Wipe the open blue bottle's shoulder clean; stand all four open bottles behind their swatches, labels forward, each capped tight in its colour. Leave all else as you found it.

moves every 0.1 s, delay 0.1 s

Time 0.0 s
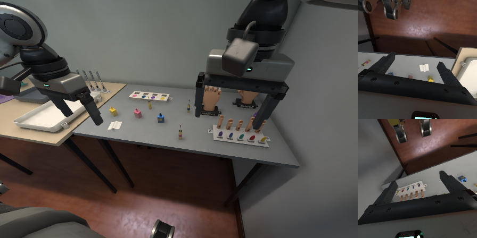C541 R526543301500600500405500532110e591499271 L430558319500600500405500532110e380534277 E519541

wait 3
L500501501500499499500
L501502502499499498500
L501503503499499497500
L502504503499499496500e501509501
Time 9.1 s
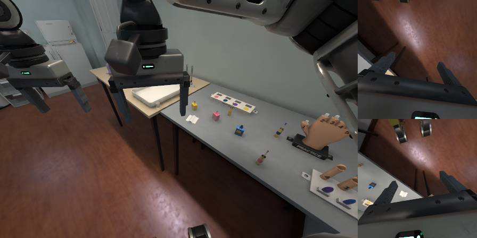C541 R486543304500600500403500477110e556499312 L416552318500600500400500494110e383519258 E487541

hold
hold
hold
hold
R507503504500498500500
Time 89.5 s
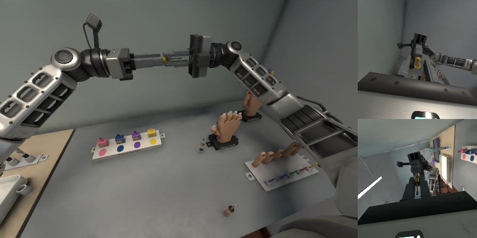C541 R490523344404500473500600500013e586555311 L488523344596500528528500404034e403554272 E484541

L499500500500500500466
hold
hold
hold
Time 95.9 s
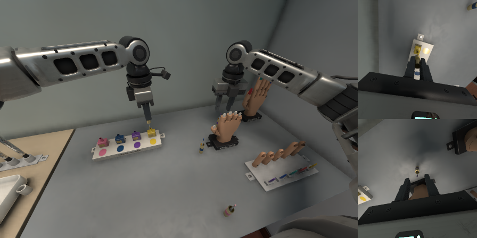C541 R547576355500600500600500507037e598538307 L472571336500600500534500406013e421518285 E484541

L500504500
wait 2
L500509500
L500515500
L500519500
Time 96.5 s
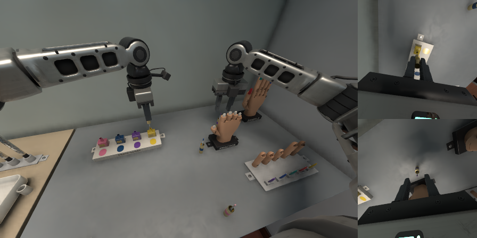C540 R547576355500600500600500507037e598538307 L472572337500600500534500406013e421519286 E484541

L500524500
L500526500
L500527500
L500518501
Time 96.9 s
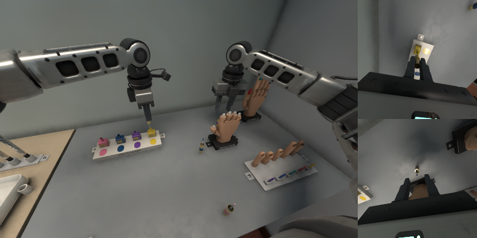C540 R547576355500600500600500507037e598538308 L472574337499600501534501406013e421520287 E484541

hold
L501499500
L500501501
hold
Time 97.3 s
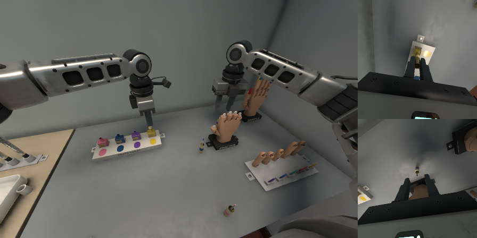C541 R547576355500600500600500507037e598538307 L472578336500600500534500406013e421522286 E484541

hold
L501499501
L502498502
hold
L500499500
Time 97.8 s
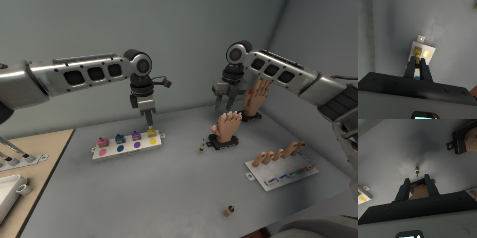C541 R547576355500600500600500507037e598538307 L472578337500600500534500406013e422522286 E484541

L500501500
L500504500
L500506500
L500506500
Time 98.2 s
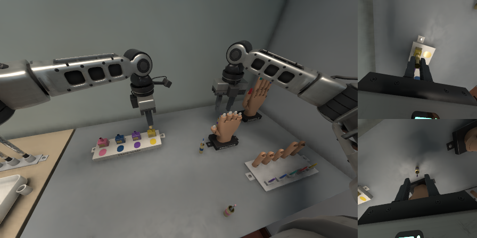C541 R547576355500600500600500507037e598538307 L472579337500600500534500406013e421522286 E484541

L500504500
hold
hold
L500504500
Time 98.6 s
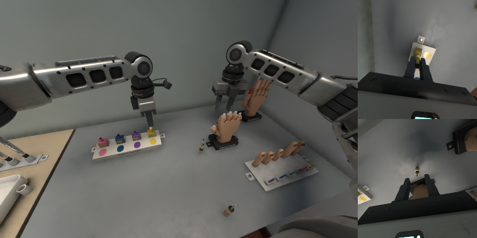C540 R547576355500600500600500507037e598538307 L472580337500600500534500406013e421523286 E484541

L500505500500503500500
L500506500500518500500
L500506500500536500500e499503500
L500506501500550500500e500502500
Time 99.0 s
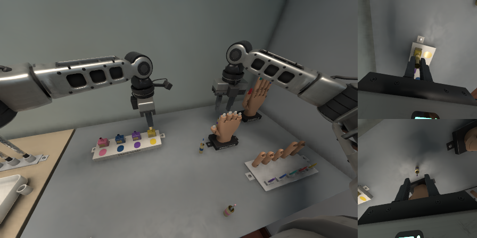C540 R547576355500600500600500507037e598538307 L472580337499600500524500403013e421523287 E484541

L500506501500558500500e499505500
L500506501500561500500e499505500
L499506502500562499500e498506500
L499506502500562499500e500505501
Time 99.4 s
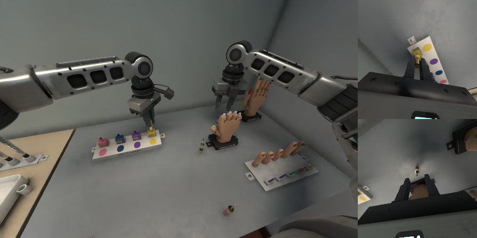C540 R547576355500600500600500507037e598538307 L473580337499600500448499415013e421524287 E484541

L500507502500562500500e500504500
L500507502501562500500e499505500
L500507502501562499500e498506500
L501507502501562499500e498507500
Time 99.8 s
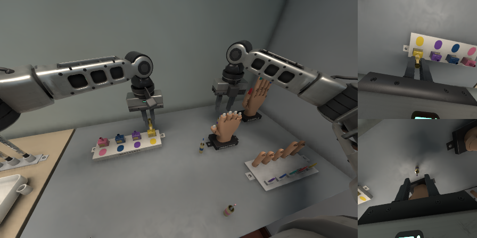C540 R547576355500600500600500507037e598538307 L472580337499600499401499487013e421525287 E484541

L501507502501562499500e500505501
L501507502501562499500e500504501
L502507502500562498500e499504500
L502507502500562498500
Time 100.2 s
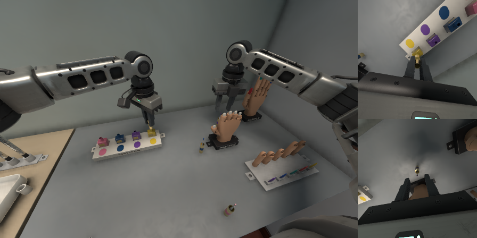C540 R547575355500600500600500507037e598538308 L472579337498600499428499569013e421525287 E484541

L502507502501562498500
L502508501501563498500
L502508501500563499500e499506500
L502508501500562499500e499504500
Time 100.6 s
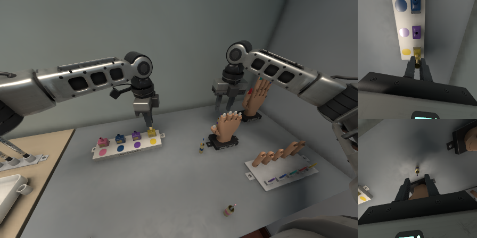C540 R547576355500600500600500507037e598538307 L472580337499600500509500600013e421527287 E484541

L502508501499562499500e500504500
L502508501499562499500e500505500
L502508500499562499500e500504500
L502508500500562499500e499504500
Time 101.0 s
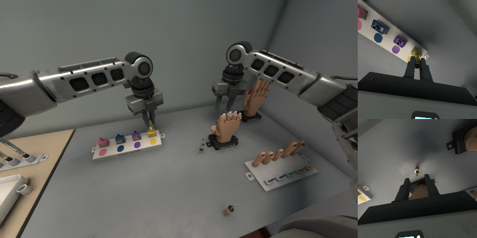C540 R547576355500600500600500507037e598538307 L472580337499600500583501556013e421527287 E484541

L501508500499561499500e499505500
L501508501499556499500e499507500
L501508501499547499512e498505499
L501508501500528499500
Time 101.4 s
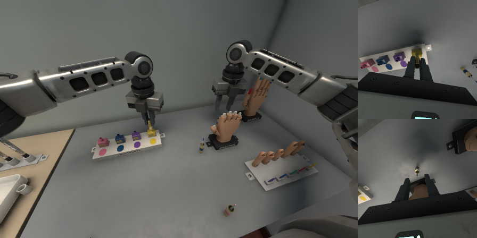C540 R547576355500600500600500507037e598538307 L472580337499600500597501474013e421528287 E484541

L501508501500511499500
hold
hold
hold
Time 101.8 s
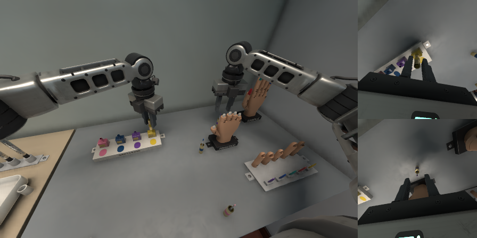C540 R547576355500600500600500507037e598538307 L472582337499600500587501451025e421529287 E484541

L500500499500498499500
L500500500500486500500
L500500500500471500500
L500499500500457500500
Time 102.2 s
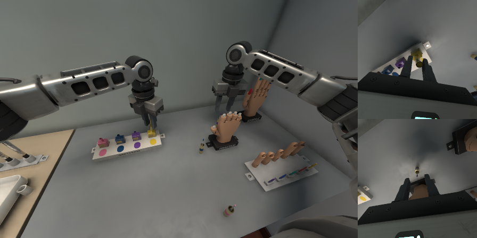C541 R547576355500600500600500507037e599538307 L472582337500600500591500458025e421529287 E484541

L500500500500448500500e499497499
L500500500500443500500
L500500500500442500500
L499500500500442501500
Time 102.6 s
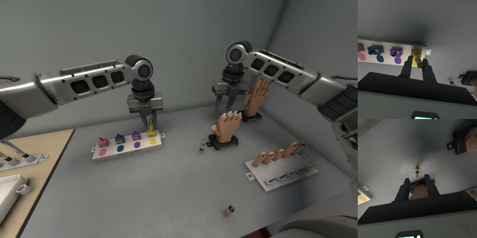C541 R547576355500600500600500507037e598538307 L473582337500600500596500527025e421528287 E484541

L500500500500442501500e501497500
L501500500500443500500
L500500500500443500500
L499500500500442500500e501498501
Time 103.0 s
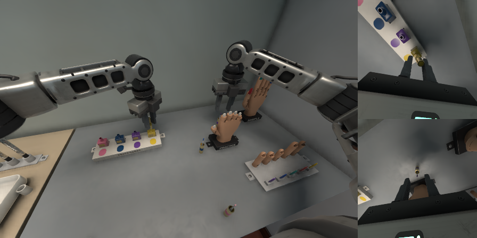C541 R547576355500600500600500507037e598538307 L473582337500600500544500590025e421528287 E484541

L500500500500442500500
L500500500500442500500
L500501500500442500500e499498499
L500500500500442500500
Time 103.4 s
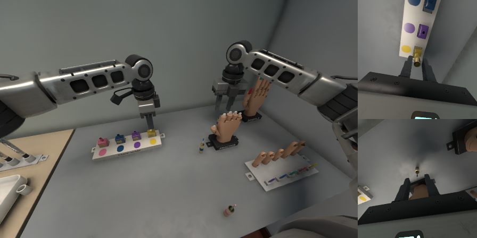C541 R547576355500600500600500507037e598538307 L473582337500600500462500592025e421528287 E484541

L500499500500442500500
L500500500500442500500e500499500
L500501500500442500500
L500500500500443500500e502496501
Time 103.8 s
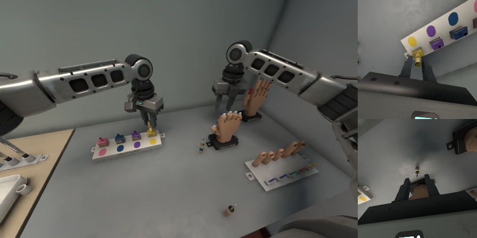C541 R547576355500600500600500507037e598538307 L472582337500600500402500522025e421527287 E484541

L500500500500443500500
L500500500500442500500
L500500500500443500500e499497499
L500500500500451500500
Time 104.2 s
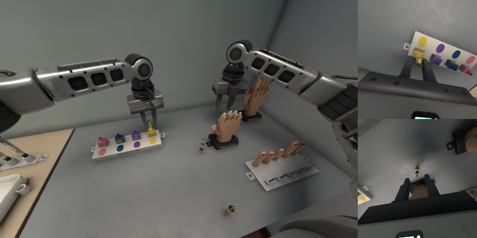C541 R547575355500600500600500507037e598537307 L473581337500600500418500442025e421525287 E484541

L500499500500463500475
L500500500500479500500
hold
L501501501
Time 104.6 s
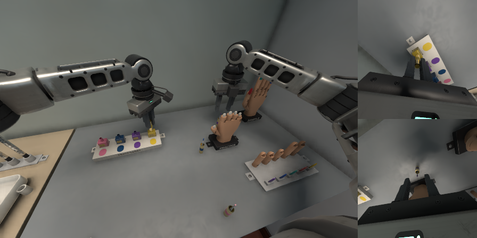C540 R547576355500600500600500507037e599538307 L472582337500600499451499413013e421525287 E484541

L501501501501502499500
L501501501501514499500
L501501501501529499500
L501501501501543499500e499501500
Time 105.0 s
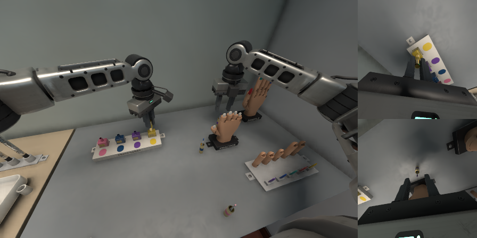C540 R547576355500600500600500507037e598538307 L472582337499600499446499416013e421525287 E484541

L501501501501553499500
L501501502501558499500
L501502502501559499500e501501501
L501502502501559499500
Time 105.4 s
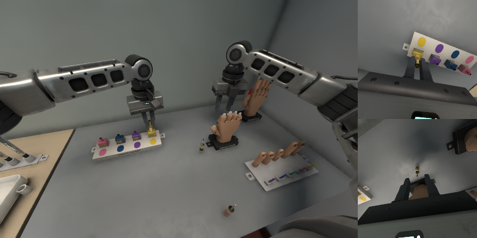C540 R547576355500600500600500507037e599538307 L472582337500600499404499471013e421526287 E484541

L502502502501559499500
L502502502501559499500
L502502502501559499500e500500500
L502502502501559499500
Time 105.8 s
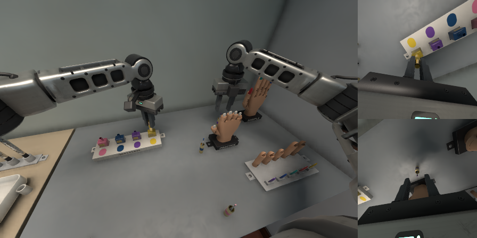C540 R547575355500600500600500507037e599538307 L472581337499600498421500561013e421527287 E484541

L502502502501559499500
L502502501501559499500
L503502501501559498500e499502500
L503502501501559498500
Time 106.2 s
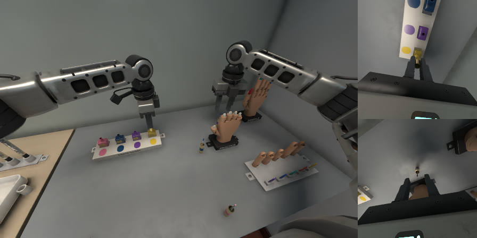C540 R547576355500600500600500507037e599538307 L472582337499600499482501598013e421528287 E484541

L503502501501560498500
L503503501501560498500e499501500
L502503501501559499500
L502503501501559499500
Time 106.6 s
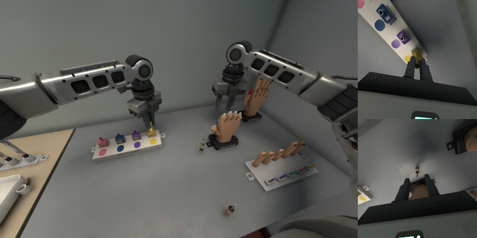C540 R547576355500600500600500507037e599538307 L472582337499600499562501578013e421528287 E484541

L502503501500559498500
L502503501500559498500
L502503501500558498500e497501498
L502503501501550498500
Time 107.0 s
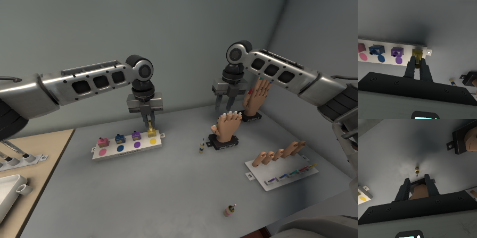C540 R547576355500600500600500507037e598538307 L472582337499600499600501506013e421529287 E484541

L501503501501539498500
L501503501501523498500
hold
hold
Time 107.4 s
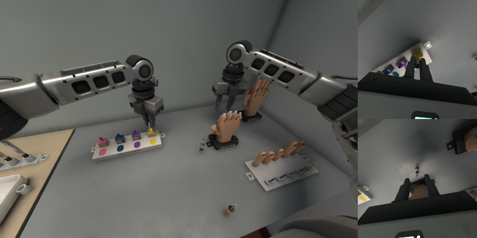C540 R547576355500600500600500507037e598538307 L472582337499600499588501452013e421529287 E484541

hold
L501503501501501499517
hold
hold
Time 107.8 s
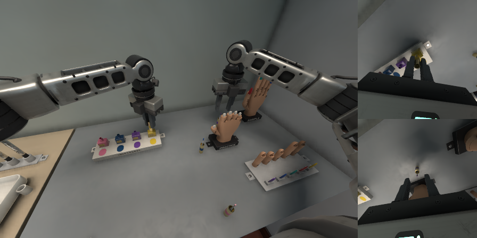C540 R547576355500600500600500507037e598538307 L472582337499600500587501451030e421529287 E484541

L500500500500500499500
R500503500 L500495500
R500508501 L500487500
R500517501 L500478500500494500500
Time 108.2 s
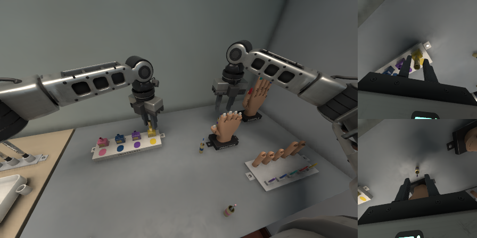C541 R547576355500600500600500507037e598538307 L473582337500600500587500451030e421529287 E484541

R500526500 L500471500500485500500
R500531500 L500471500500473500500e502482499
R500530500 L500476500500461500500e502484499
R500524500 L500483500500453500500e502487499
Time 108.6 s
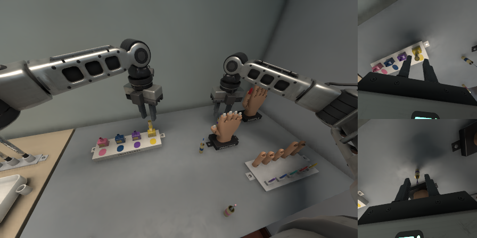C541 R547586355500600500600500507037e599541306 L472571337500600500596500470030e422523286 E484541

R500515500 L501487500500451500500
R500507500500500500463 L500490500500457501500
L500492500500469500500
L500495500500482500500
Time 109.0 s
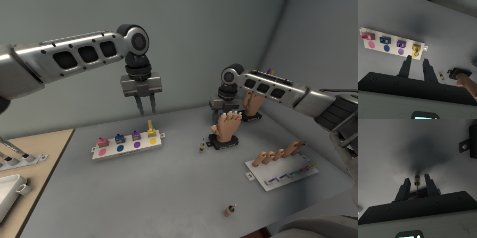C541 R547593355500600500600500507037e599544306 L473565337500600500593500536030e422519286 E484541

L500498500500492500500
hold
hold
hold
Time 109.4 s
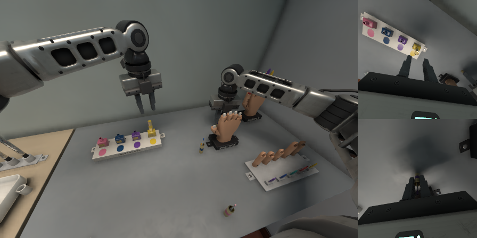C541 R547593355500600500600500507014e599544306 L473564337500600500586500551030e423518286 E484541

hold
R500492500
R500482500
R500467501
R500454501
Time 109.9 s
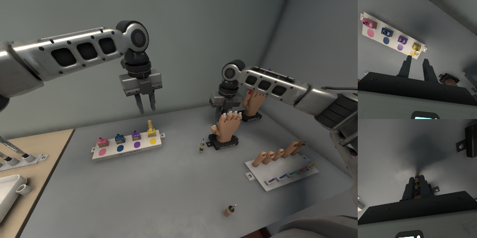C541 R547586355500600500600500507014e599541306 L473564337500600500586500551030e422518286 E484541

R500446500
R500443500e496470506
R499444500e495463504
R499449500e495462502
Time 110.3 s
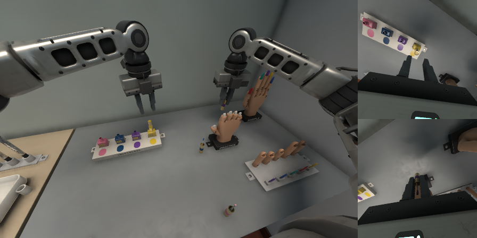C541 R547565355500600500600500507014e597534308 L473564337500600500586500551030e422518286 E484541

R500463500e496470500
R501476500e497479499
R500488500
R500496500
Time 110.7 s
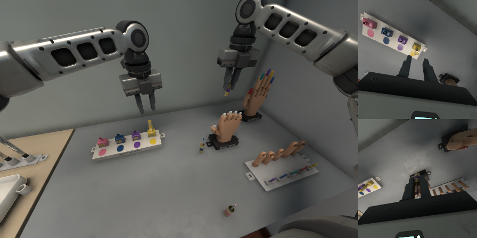C541 R547550355500600500600500507014e596521308 L473564337500600500586500551030e422518286 E484541

hold
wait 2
B499500498
B499500494
L500500500 B500500490
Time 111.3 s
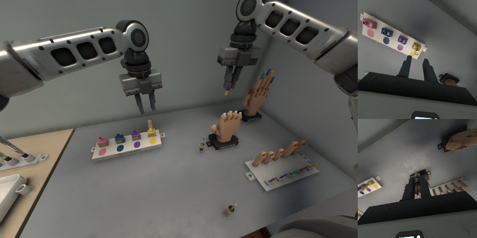C541 R547550355500600500600500507014e596520308 L473564337500600500586500551030e423518286 E484541

B501500487
B500500486
B500500485
B500500485
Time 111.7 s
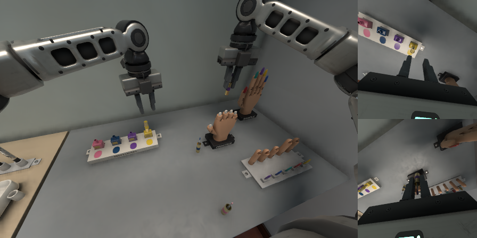C541 R547550355500600500600500507014e596520308 L473564337500600500586500551030e423518286 E484541

B500500486
B500500489
B500500493
hold
